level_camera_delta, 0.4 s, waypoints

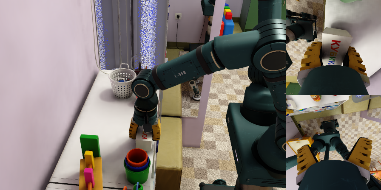R 198 262 990, 0 100 0, 10 0 99, 87. L 12 633 676, -1 100 0, -99 -1 10, 48. Camera 679, 0 58 82, 100 -1 0

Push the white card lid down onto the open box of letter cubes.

R499500500 L499505500500500500489
